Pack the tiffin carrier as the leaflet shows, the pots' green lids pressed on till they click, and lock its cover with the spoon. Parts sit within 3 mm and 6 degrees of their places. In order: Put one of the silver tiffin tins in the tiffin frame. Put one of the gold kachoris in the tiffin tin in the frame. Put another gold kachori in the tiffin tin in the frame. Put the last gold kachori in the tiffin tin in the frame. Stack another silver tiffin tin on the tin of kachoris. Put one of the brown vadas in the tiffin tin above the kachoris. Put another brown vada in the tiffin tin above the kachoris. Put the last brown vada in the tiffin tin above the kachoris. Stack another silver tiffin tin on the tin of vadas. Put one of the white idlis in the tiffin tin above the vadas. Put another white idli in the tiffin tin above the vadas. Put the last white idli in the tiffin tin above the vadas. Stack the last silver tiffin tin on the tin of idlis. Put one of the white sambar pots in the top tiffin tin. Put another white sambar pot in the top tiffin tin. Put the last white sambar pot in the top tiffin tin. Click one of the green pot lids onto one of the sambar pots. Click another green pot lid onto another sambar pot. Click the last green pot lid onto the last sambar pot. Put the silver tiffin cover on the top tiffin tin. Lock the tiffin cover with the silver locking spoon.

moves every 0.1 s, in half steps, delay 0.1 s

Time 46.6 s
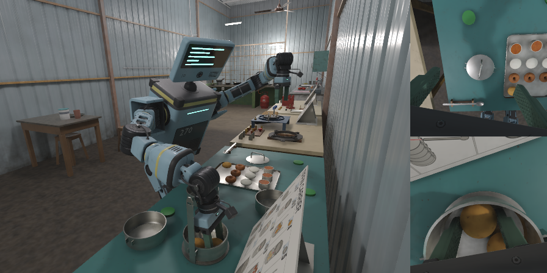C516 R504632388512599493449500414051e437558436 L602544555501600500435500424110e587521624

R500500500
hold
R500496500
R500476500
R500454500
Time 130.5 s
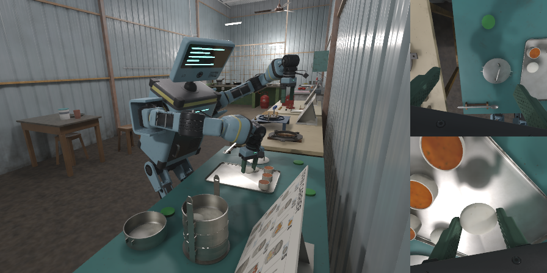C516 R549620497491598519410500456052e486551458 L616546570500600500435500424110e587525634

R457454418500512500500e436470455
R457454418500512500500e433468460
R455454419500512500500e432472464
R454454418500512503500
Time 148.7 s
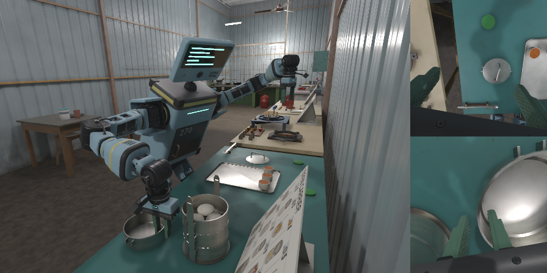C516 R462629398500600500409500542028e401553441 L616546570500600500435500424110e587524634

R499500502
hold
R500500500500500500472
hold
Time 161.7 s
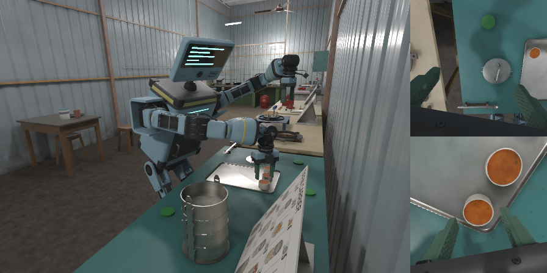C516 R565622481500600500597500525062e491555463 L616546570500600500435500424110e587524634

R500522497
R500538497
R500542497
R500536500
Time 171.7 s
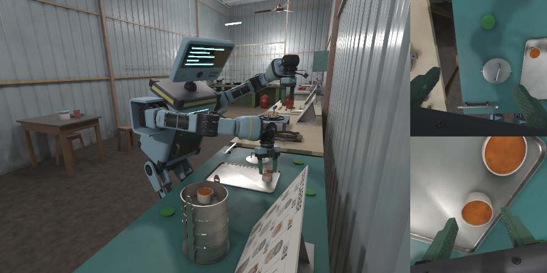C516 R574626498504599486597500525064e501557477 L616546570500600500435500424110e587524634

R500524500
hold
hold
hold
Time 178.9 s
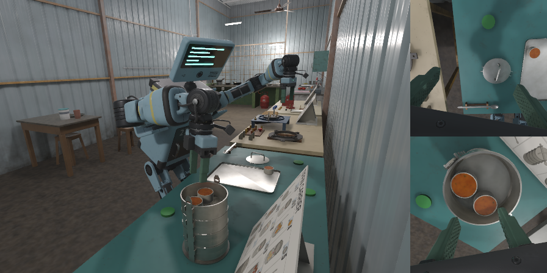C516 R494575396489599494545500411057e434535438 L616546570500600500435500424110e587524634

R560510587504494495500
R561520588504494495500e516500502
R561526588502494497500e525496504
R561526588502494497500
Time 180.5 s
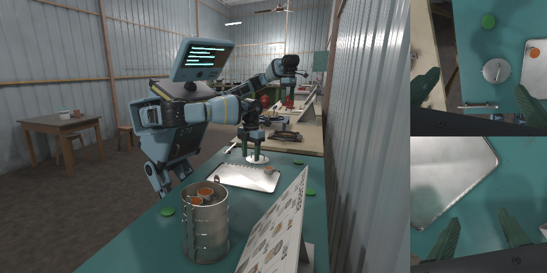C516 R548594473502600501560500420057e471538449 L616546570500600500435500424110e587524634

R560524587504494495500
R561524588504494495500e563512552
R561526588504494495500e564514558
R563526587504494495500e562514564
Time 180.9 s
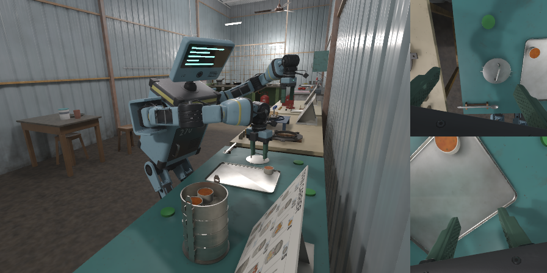C516 R562599492505600504563500423057e486542459 L616546570500600500435500424110e587524634

R561530585504494495500
R561534585504494495500
R554550578504494495500
R548564566502492494500
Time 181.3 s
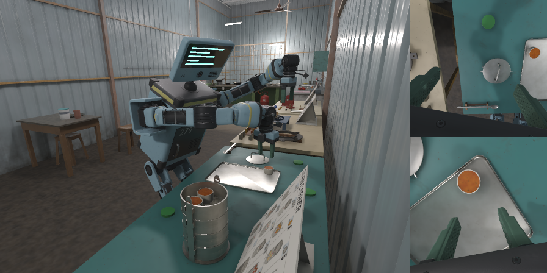C516 R575607511507599507567501426057e499547474 L616546570500600500435500424110e587524634

R534568545504494495500
R518560523504496495500
R506540505
R501518498
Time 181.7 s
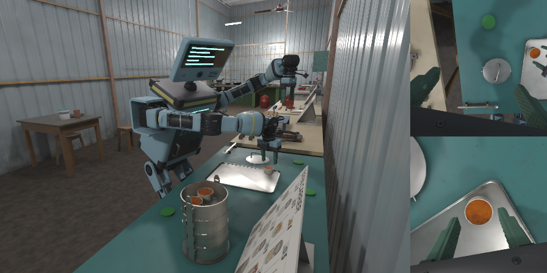C516 R581620520510599510570500428057e505556485 L616546570500600500435500424110e587524634

R500504500e500494500
hold
hold
hold
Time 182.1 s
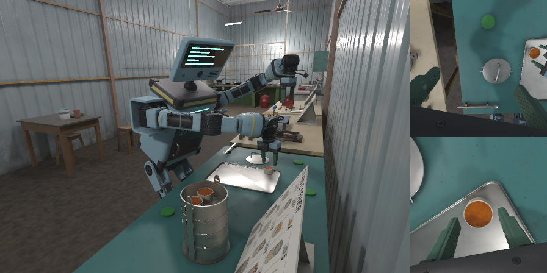C516 R581621520510599510570500428057e505556485 L616546570500600500435500424110e587524634

hold
R498520499500498500508
R498540499
R498548499
R500540500
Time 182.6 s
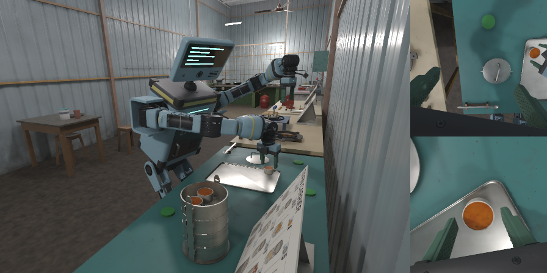C516 R581626519510599510570500429065e505559485 L616546570500600500435500424110e587524634

R500524500
hold
hold
hold
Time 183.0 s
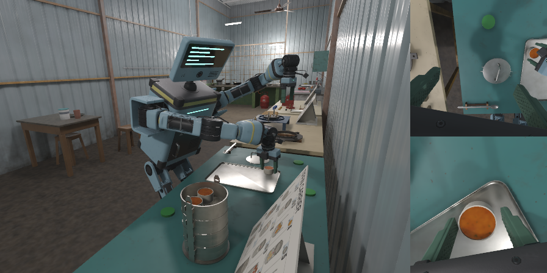C516 R581631520510599510571500429065e505563486 L616546570500600500435500424110e587524634

R500500500500500500476
hold
hold
hold
R500488500500502500500
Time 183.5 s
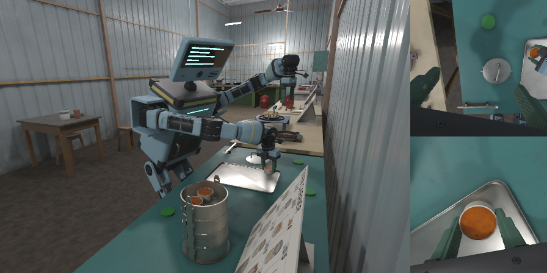C516 R581631520510599510571500429048e505563486 L616546570500600500435500424110e587524634

R500468500500506500500
R498444493500510500490
R490426483499516502500e491452476
R481418466500520503500e480442460
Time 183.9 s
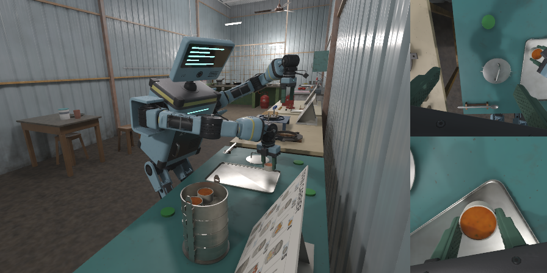C516 R581625519511599509567500426048e505559484 L616546570500600500435500424110e587524634

R469424447502524501500
R460436430500526500500
R451450419500526500500
R449460412502526501500
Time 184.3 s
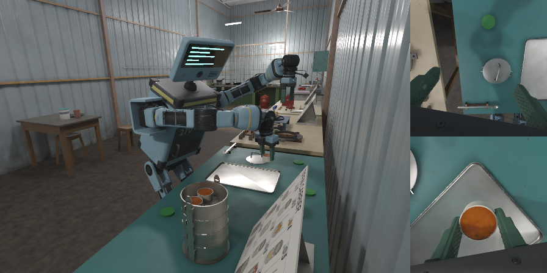C516 R575608508512599507553499415048e498548472 L616546570500600500435500424110e587524634

R447466411500524503500e441476436
R447470411499524502500e439476442
R448470409500524500500e432478444
R447468408500526500500
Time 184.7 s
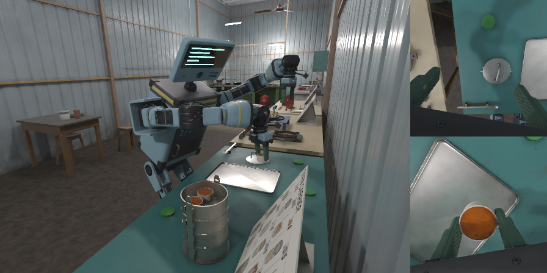C516 R563601489513599505536500407048e484543458 L616546570500600500435500424110e587524634

R447472408500526500500
R448472409502524501500
R448470409502524501500e437484468
R447468411499524502500
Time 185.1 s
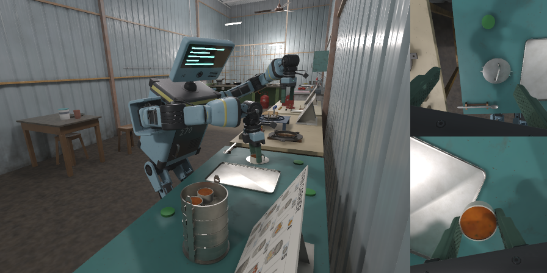C516 R551594468514599503518500402048e469540447 L616546570500600500435500424110e587524634

R445470409499526502500
R447470408500526500500
R448470409500524500500e443488483
R448470409500524500500e447486488
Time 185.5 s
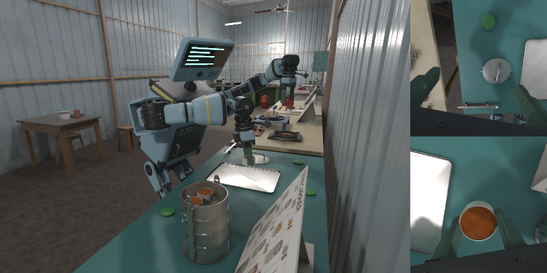C516 R539587448514599500498500400048e455538441 L616546570500600500435500424110e587524634

R448470409500524500500
R448468409499526502500
R447470408499526502500
R448470409498524499500
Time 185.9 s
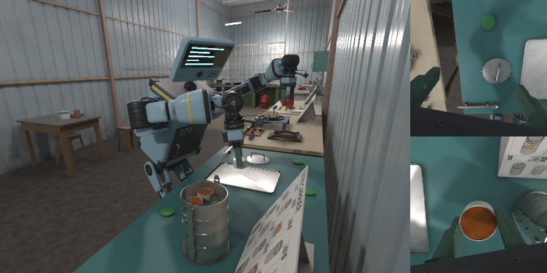C516 R528581428513599498480500402048e444536439 L616546570500600500435500424110e587524634

R448470409498524499500e474488498
R447470408500526500500e483486500
R447472408500526500500e487492500
R452484414499524502500e493496502
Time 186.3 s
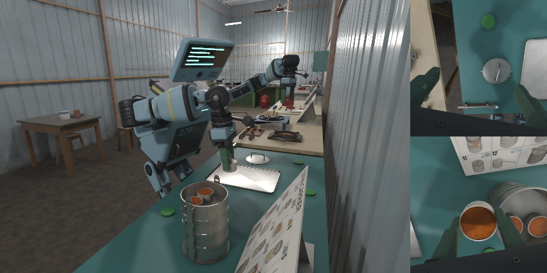C516 R516574408513599495461501408048e438534439 L616546570500600500435500424110e587524634

R456500425497520500500e496498499
R466516442498516499500e495506496
R479534462500510500500
R490544480499506502500
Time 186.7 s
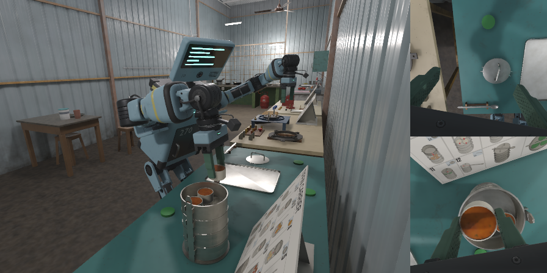C516 R506573391512599493447500415048e437534438 L616546570500600500435500424110e587524634

R498540493
R500528500
hold
R500502500
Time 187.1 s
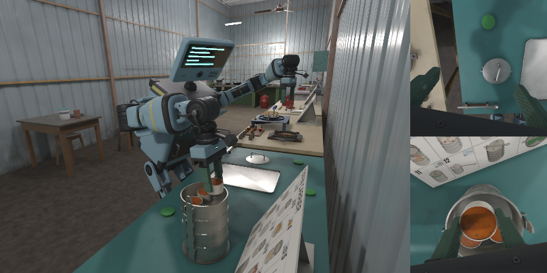C516 R504582389511599492445499416048e436538437 L616546570500600500435500424110e587524634

hold
hold
R498520499501500498500
R498540499
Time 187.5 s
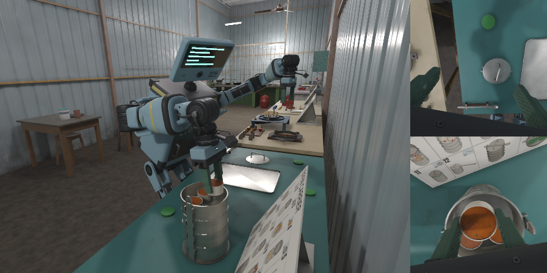C516 R504583389511599492445500416048e436538437 L616546570500600500435500424110e587524634

R498552499
R500552500
R500544500
R500532500
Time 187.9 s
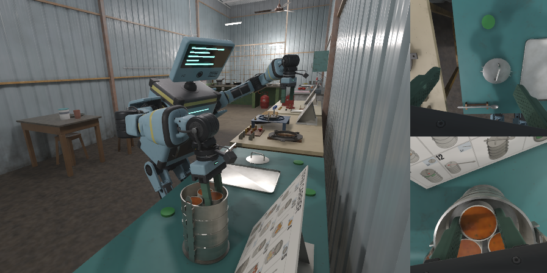C516 R504594389512599493445500416048e434543437 L616546570500600500435500424110e587524634

R500518500
hold
hold
R500500500500500500510 L500500500500500500460
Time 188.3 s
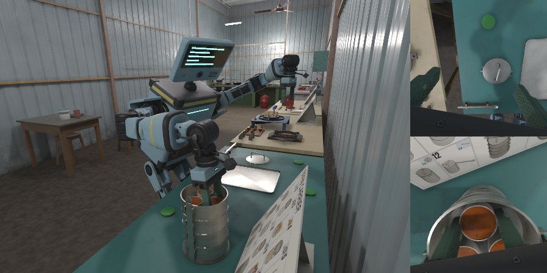C516 R504597389512599492445500416048e434545436 L616546570500600500435500424110e587524634

R500500500500500500509 L500500500500500500460
L500500500500500500460
L500500500500500500468
hold
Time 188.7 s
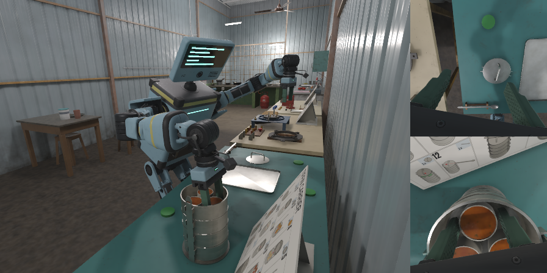C516 R504597389512599492445500416057e434545436 L616546570500600500435500424073e587524634

hold
R500496500 L501504498
R500478500 L508524493500498500500
R500454503 L514548485500496500500
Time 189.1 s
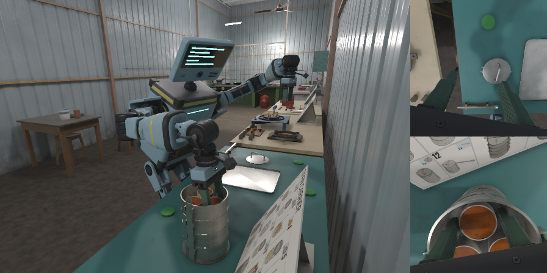C516 R504596389512599492445500416057e434545436 L616547570500600500435500424062e587524634

R501434506e502468504 L522576477500494500500
R499422514e501458506 L527594470500494500500
R496424539500500503500 L528602469500492500500
R493430562502500504500 L530600467498492499500
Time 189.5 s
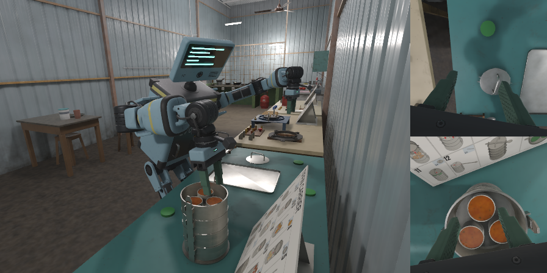C516 R504581391512599492445500416057e434539437 L622564564500600500438500421062e589530632

R490444580504500505500 L528602469498492499500
R490454590 L530602467498492499500
R489462594504500505500 L528602469500492500500e509532472
R491466596504500505500 L524604471500494500500e507532470
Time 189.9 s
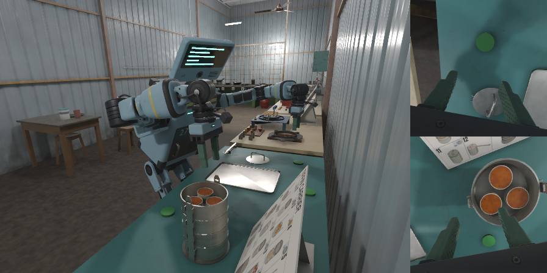C516 R502569409509599494445500416057e428534438 L628587557500600500444500417062e592538627

R491468596504500505500 L521606476498494499500
R490468597504500505500 L517608480498494499500
R491466596505500504500e495478506 L514606485500494500500
R493470590505500504500e500476507 L510600490
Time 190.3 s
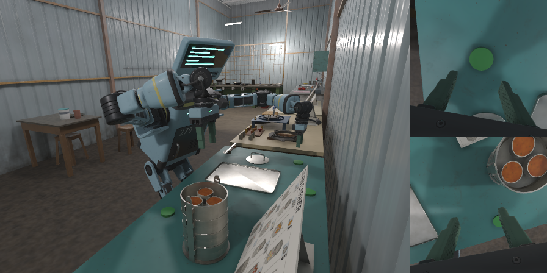C516 R501562430506600495445499416057e424531439 L632610552499600500448500415062e594547620

R493478570505500504500 L506580495498496499500
R494486548 L501556498
R498492523503500502500 L500528500
R500498507
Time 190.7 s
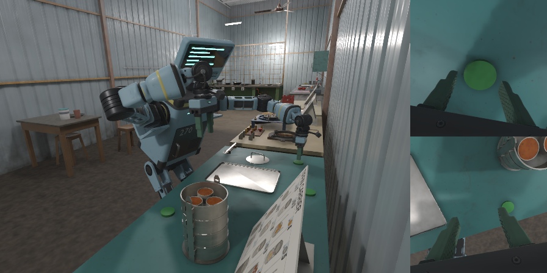C516 R499557443504600497445500416057e424527440 L633626551500600500450499414062e594555616

hold
hold
L497512498501500498506
L492526497
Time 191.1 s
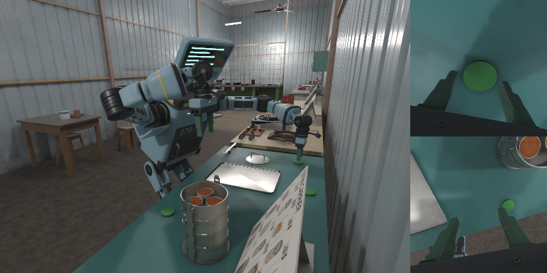C516 R499557444503600498445500416057e425527440 L633627551500600499450499414062e594555616

L492532497
L498528499
L500518500
hold
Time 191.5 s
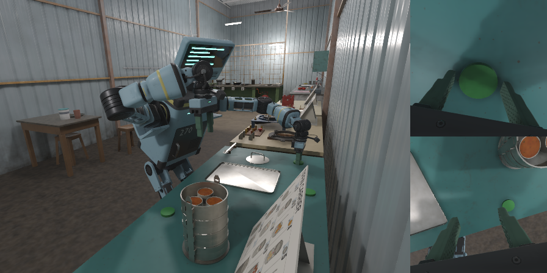C516 R499557444503600498445500416057e425527440 L632633551500600500450500414068e594558615

hold
L500500500500500500472
hold
hold
hold
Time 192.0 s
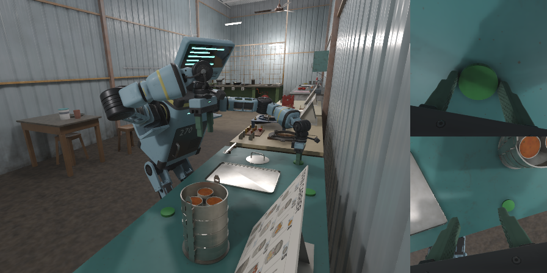C516 R499557444504600498445500416057e425527440 L632633550500600500450500414055e594558615

L500496500
L500480500
L500460497
L492436491500504500500
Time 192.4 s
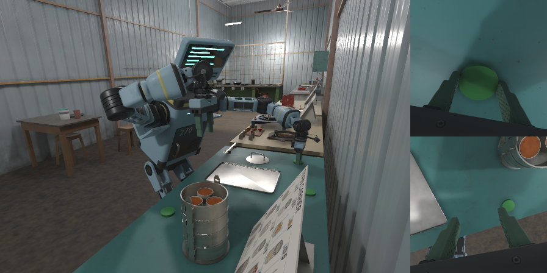C516 R499557444503600498445500416057e425527440 L632632550500600500449500414055e594558616

L485422484502506501500e499460502
L478416476502508501500e500456490
L473418470502512501500
L468422466499512502500
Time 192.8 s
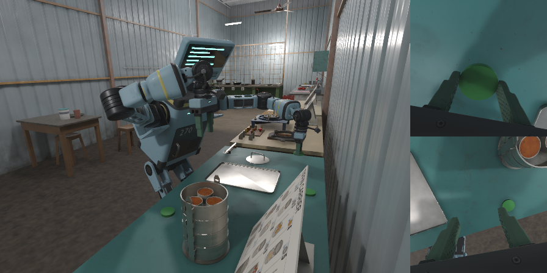C516 R499557444504600498445500416057e425527440 L629616547500600500446500416055e594550616

L468430466499512502500
L476446475500510500500
L483464482500506500500
L492484491
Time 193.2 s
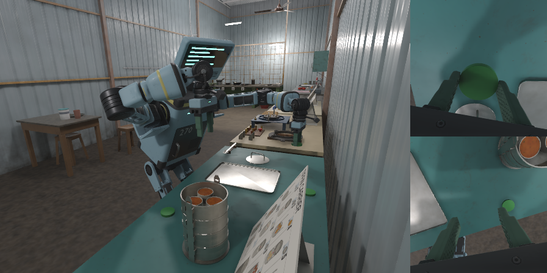C516 R499557444503600498445500416057e425527440 L623600541500600500439500421055e594544613

hold
L500500500
hold
hold
B501498497
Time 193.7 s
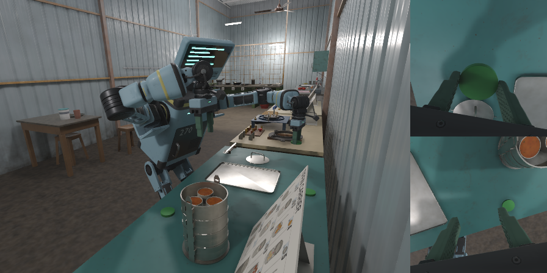C516 R499557444503600498445500416057e425527440 L622598539500600500438500422055e594543612

B502493492
B503488485
B504483480
B505479474
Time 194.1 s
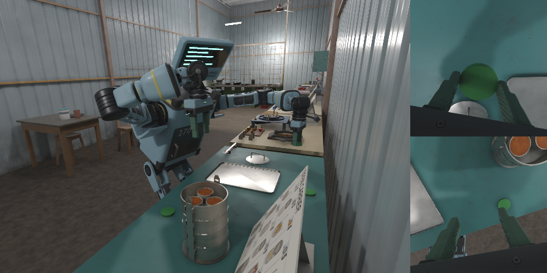C516 R494557439503600498443500418057e420527439 L619598531500600500435500424055e593543606

B506475470
B507472465
B508469462
B508466459
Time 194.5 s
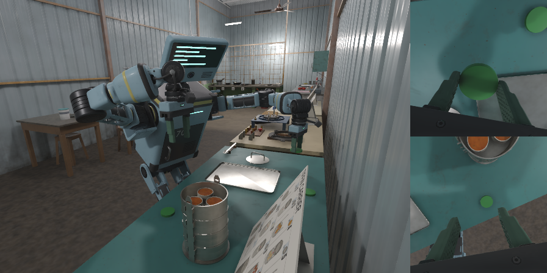C516 R475557426503600498435500424057e403527433 L608598505500600500428500430055e590543584

B508464457
B508463455
B508463455
B508464455
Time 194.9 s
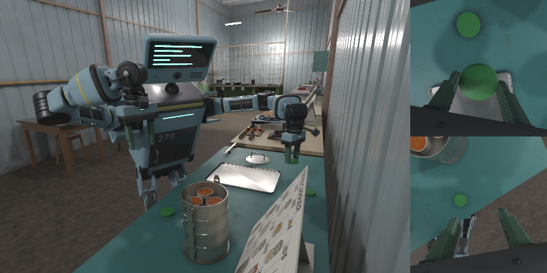C516 R446557411503600497425500434057e376527428 L589598471500600500420500440055e582543553

B509464456
B508465457
B508468460
B507471464
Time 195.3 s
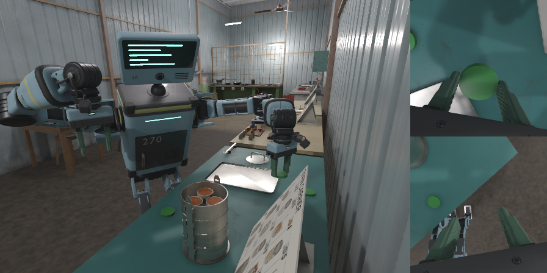C516 R416557399503600497417501444057e349527426 L566598441500600500412500452055e570543522

B506474468
B505477472
B505481477
B504486483
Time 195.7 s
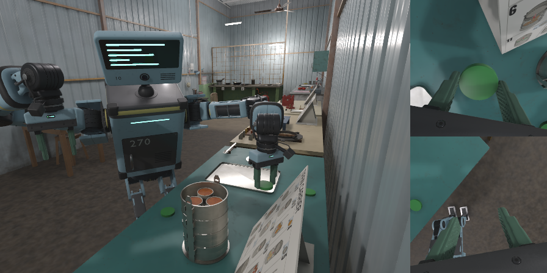C516 R394557394502600497412501452057e329527427 L547598421500600500408500460055e558543500

B503491489
B501496495
hold
L502500501
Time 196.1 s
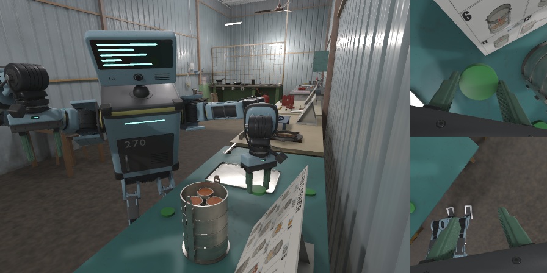C516 R387557393502600497411501455057e321527428 L541598415500600500407500463055e553543492

hold
hold
L497476498
L492448497500504500500
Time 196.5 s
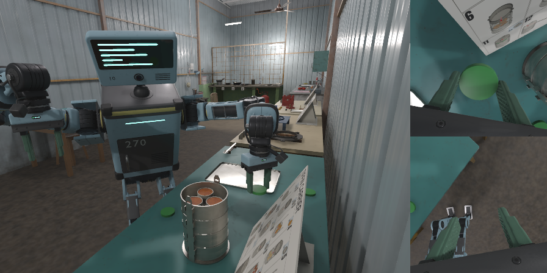C516 R388557393502600497411500455057e321527428 L542598416500600500407500463055e553543493

L470432490500510500500
L445432484500516500500
L421438476500524500500
L410450470500526500500
